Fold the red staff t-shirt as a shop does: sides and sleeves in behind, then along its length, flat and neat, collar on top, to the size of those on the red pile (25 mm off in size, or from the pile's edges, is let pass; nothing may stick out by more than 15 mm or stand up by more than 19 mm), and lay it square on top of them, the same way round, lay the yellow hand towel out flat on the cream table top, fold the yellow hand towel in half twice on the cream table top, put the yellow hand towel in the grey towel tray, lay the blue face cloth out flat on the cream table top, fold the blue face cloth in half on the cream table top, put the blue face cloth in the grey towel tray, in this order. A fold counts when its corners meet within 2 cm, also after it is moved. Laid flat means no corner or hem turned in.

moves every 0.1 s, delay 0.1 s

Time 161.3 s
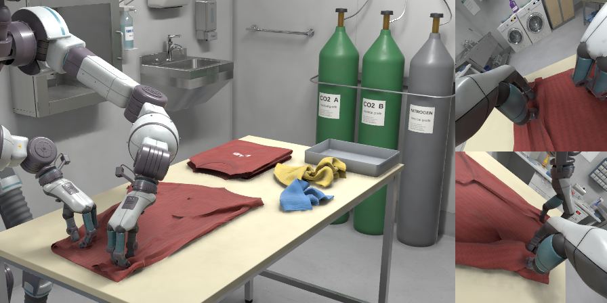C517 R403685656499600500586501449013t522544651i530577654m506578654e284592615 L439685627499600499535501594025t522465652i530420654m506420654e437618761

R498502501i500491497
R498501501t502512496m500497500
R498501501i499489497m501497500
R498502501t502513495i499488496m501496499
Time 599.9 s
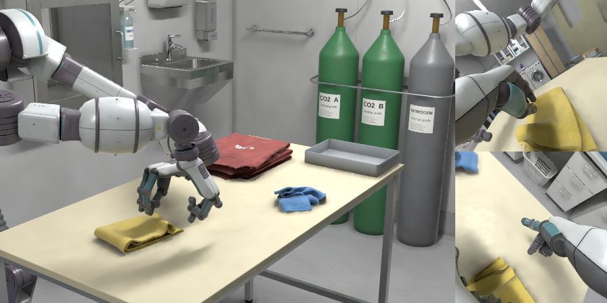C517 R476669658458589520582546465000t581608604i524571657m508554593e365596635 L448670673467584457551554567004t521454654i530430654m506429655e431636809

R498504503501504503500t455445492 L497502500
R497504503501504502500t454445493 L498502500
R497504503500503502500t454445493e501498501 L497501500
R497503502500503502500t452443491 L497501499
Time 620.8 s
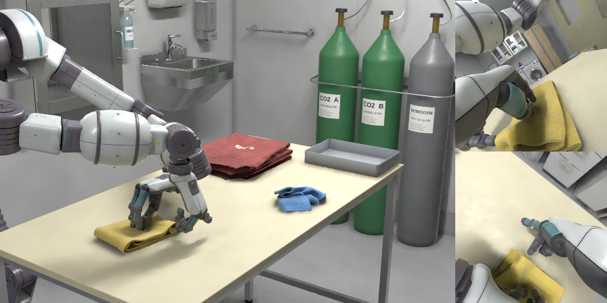C517 R467679668453582533566558452000t581608604i524569656m508554593e364602635 L442681672468585458552553567004t521454653i530430654m506429655e428640809

R496502503t456445494i499499500
R496502503t456445493
R495502503t454443492
R495502503t455444493i499498500
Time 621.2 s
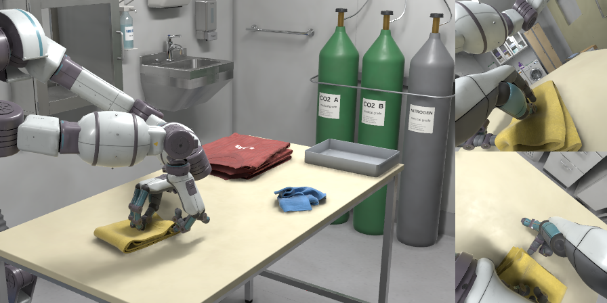C517 R465680669453582533566558452000t581607604i524571656m508554593e362603634 L442681672468585458552553567004t521454653i530430654m506429655e428640809

R496501503t454445493
R496500503t454446494
R496500503t453447495i500496499
Rt452446495i500496499
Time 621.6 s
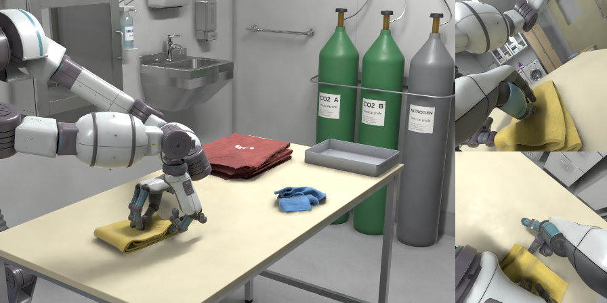C517 R464680670453582533566558452000t581607604i524571657m508554593e362603633 L442681672468585458552553567004t521454653i530430654m506429655e428640809

Rt453447493i500496499
Rt457450489i500495499 Lt501502501
Rt458451487
Rt460454489i501494498 Lt501502500
R500500501t460453488
R501500502t460453488i501494499
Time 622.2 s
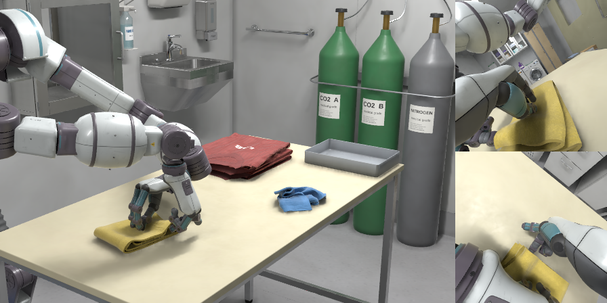C517 R463680670453582534566558452000t573604613i524570656m508554593e361603633 L442681672468585458552553567004t522454653i530430654m506429655e428640809

R502500503t458452488i501495499
R503500504t458453488i501494499 Lt500502501
R503500505t458452488
R503500506t460454489
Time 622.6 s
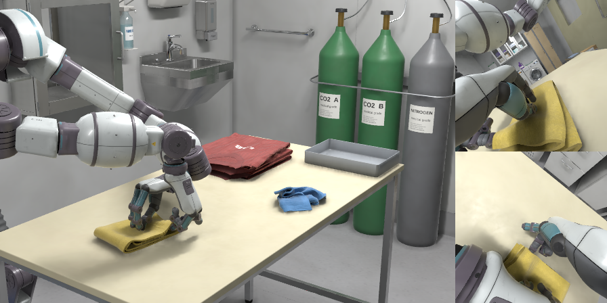C517 R464680672453582534566558452000t573603613i524569656m508554593e362603634 L442681672468585458552553567004t522454653i530430654m506429655e428640809

R503500505t460455490i501494499
R503500505t458453488
R503500505t460455490
R503500505t461455488
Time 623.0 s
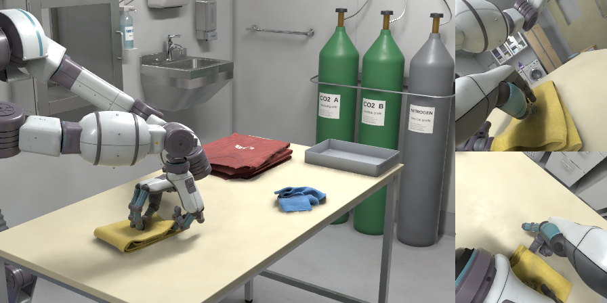C517 R465680674453582534566558452000t572603613i524571657m508554593e363603636 L442681672468585458552553567004t521454653i530430654m506429655e428640809

R503500504t459453488
R503500504t459455490
R504500505t460454488
R504500505t460455490
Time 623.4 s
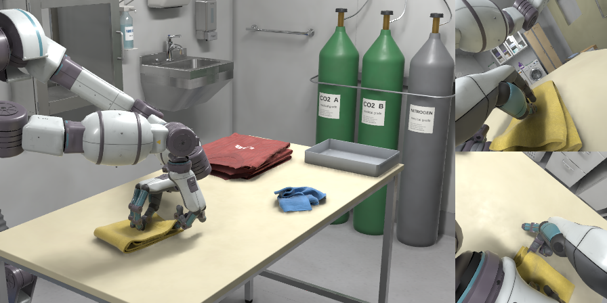C517 R467680676453582534566558452000t573603613i524570656m508554593e365604637 L442681672468585458552553567004t521454653i530430654m506429655e428640809

R503499505t458453488
R503499504t460455490
R504499504t459455490
R504500505t458453488
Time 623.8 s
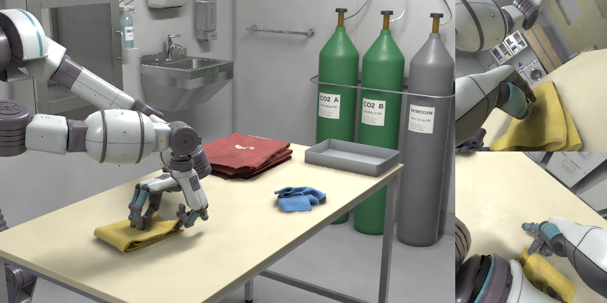C517 R468680678453582534566558452000t573603613i524570656m508554593e366603639 L442681672468585458552553567004t521454653i530430654m506429655e428640809

R503500505t460455489e503496504
R503500505t458453488 Lt500501500
R504499504t459455490
R503500505t460455489
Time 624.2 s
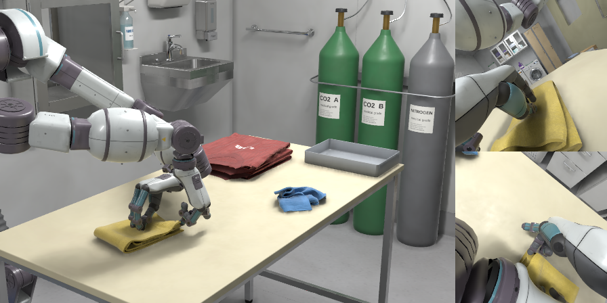C517 R470680680453582534566558452000t572603613i524570656m508554593e368602642 L442681672468585458552553567004t521454653i530430654m506429655e428640809

R503499504t459453488
R503499504t460455489 Lt501502500
R503499504t458453488
R504499504t459455490
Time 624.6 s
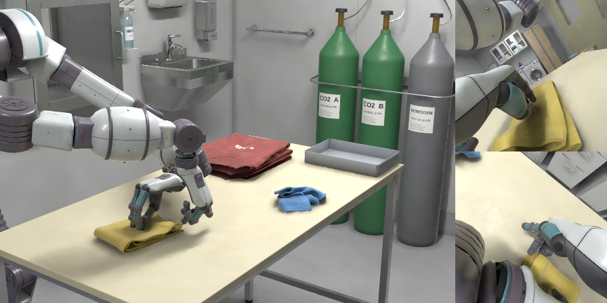C517 R471679682453582534566558452000t573604613i524570656m508554593e369602644 L442681672468585458552553567004t521454653i530430654m506429655e428640809

R504499504t461455489i500494498
R504499505t460453487
R503498504t461454489i499495498
R502499503t462454488i498496498
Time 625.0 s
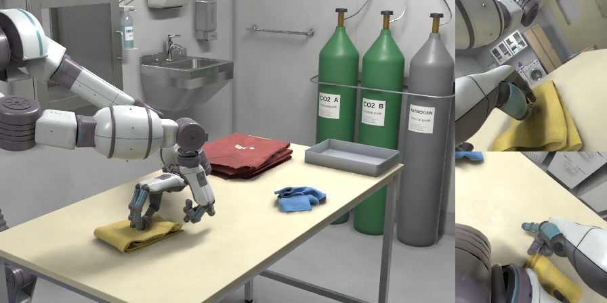C517 R473679684453582534566558452000t573603613i524570656m508554593e370602646 L442681672468585458552553567004t521454653i530430654m506429655e428640809

Rt461452488 Lt500501501
Rt463454489i497496498
Rt464454490i496496498
Rt465453489
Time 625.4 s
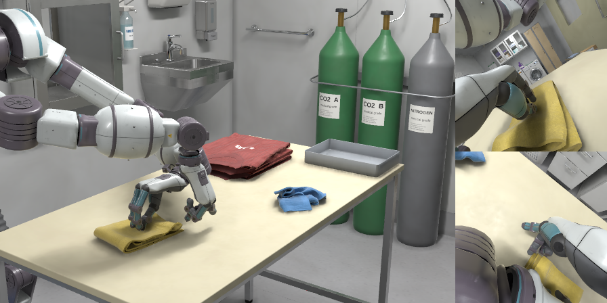C517 R473679685453582534566558452000t574604611i524570656m508554593e371602647 L442681672468585458552553567004t521454653i530430654m506429655e428640809

R500499500t462452492i495497498
R500497500t459450496i495497498
R500496499t459449497i494497498
R500495499t459449497
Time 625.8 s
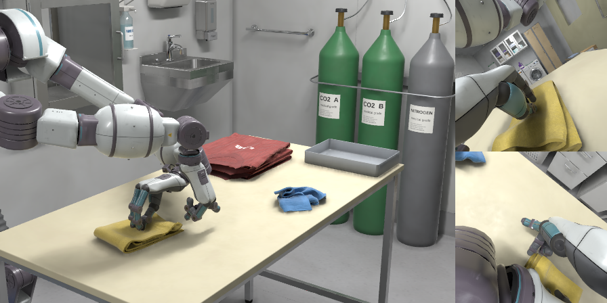C517 R473678685453582533566558452000t581607604i524568656m508554593e371601647 L442681672468585458552553567004t521454653i530430654m506429655e428640809

R500494499500500499500t457447495i495498498
R500494499t457446494
R500495499t458448496i495499498 Lt501502501
R500494499t458447495i496499499
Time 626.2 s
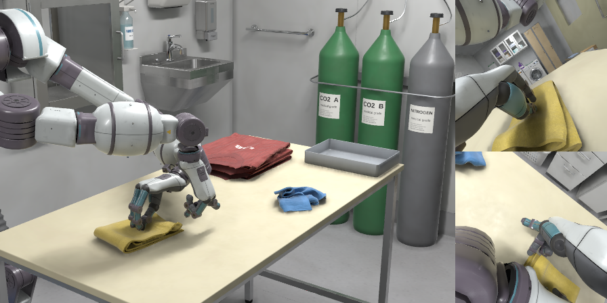C517 R473676684454582533567557452000t581607604i524568656m508554593e370601645 L442681672468585458552553567004t521454653i530430654m506429655e428640809

R500494499t458447495i496500499
R500495499t456445493
R499495499t457446494i497500499
R499495498t457446494i497500499
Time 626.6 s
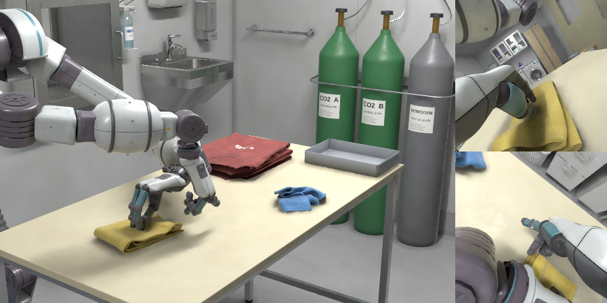C517 R473673684454582533567557452000t581607604i524568656m508554593e370600645 L442681672468585458552553567004t522454654i530430654m506429655e428640809

R498496497499501500500t457446493i497501499 Lt500502500
R497497496t456446494i498501499
R497497496500500500500t456446494
R497497496t454444492i498498499
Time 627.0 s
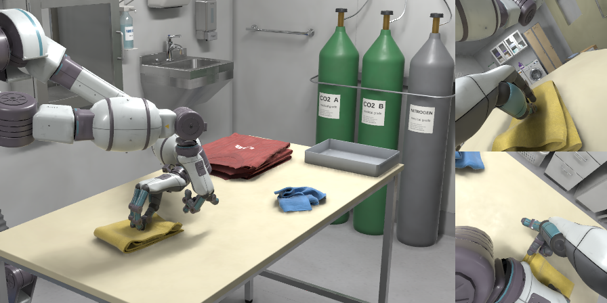C517 R472671682454583533567556451000t581607604i524569656m508554593e369599643 L442681672468585458552553567004t521454653i530430654m506429655e428640809

R497498496t455445493i499498499
R496498496t455445493
R496498496t455445493i499501499e498496494
R497498496t455445493
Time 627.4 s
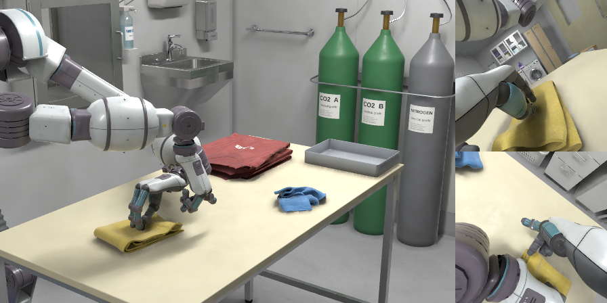C517 R470670681454582533567557452000t581607604i524568656m508554593e368599640 L442681672468585458552553567004t521454653i530430654m506429655e428640809

R497499496t453443492
R496499496t453443492i499501500
R496499496t454445493
R496499496t454445492i499502500
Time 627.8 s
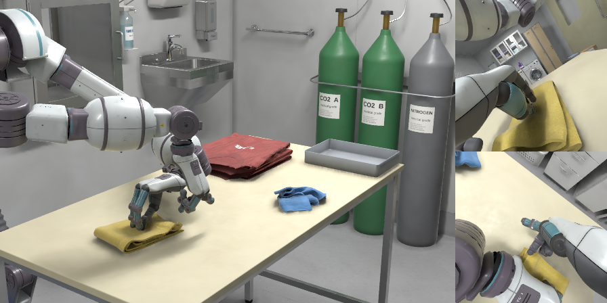C517 R469670679454582533567557452000t581607604i524570656m508554593e367598638 L442681672468585458552553567004t521454653i530430654m506429655e428640809

R496499496t454445493
R497499495t452443491
R497500495t452443492
R497501496t453445493
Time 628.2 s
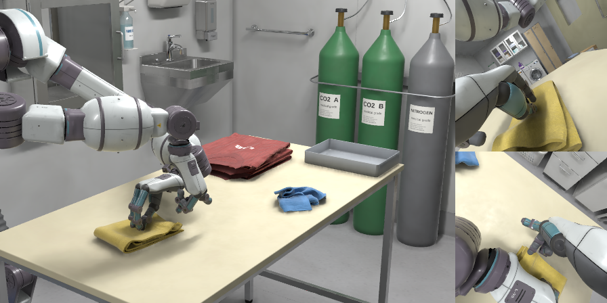C517 R467669677454582533567557452000t581607604i524570656m508554593e365598636 L442681672468585458552553567004t521454653i530430654m506429655e428640809

R496502496t454445493i500501500
R496502496t454445493
R497503496t452443492
R498503496t453445493
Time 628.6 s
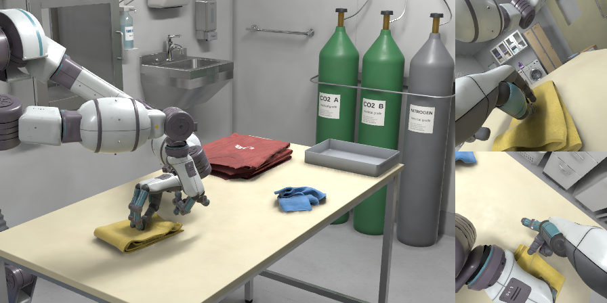C517 R466670675454582533567557452000t581607604i524571656m508554593e363598634 L442681672468585458552553567004t521454653i530430654m506429655e428640809

R499505498t453445493
R500505500t453445493
R500506501t451443492
R501505501t451443491
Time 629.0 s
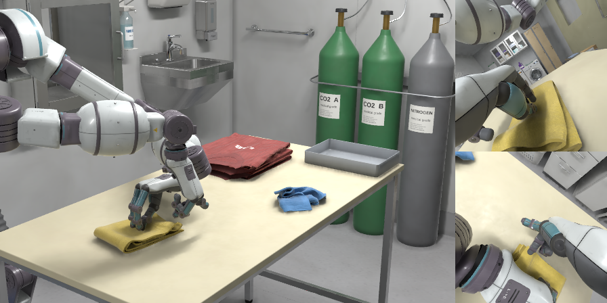C517 R465672675454582533567557452000t579606606i524571657m508554593e363599633 L442681672468585458552553567004t521454653i530430654m506429655e428640809

R501506501t455445490
R501505501t460448486
R501506501t462449485i499499499
R501505501t458446486i499499499
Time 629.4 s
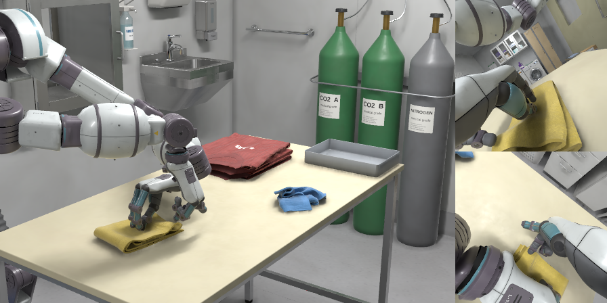C517 R466674675454582533567557452000t579606607i524572657m508554593e363600634 L442681672468585458552553567004t521454653i530430654m506429655e428640809

R501506501t455444491
R501506501t456446493i498500499
R501506502t455447494i498499499
R501505502t455447495i499498499
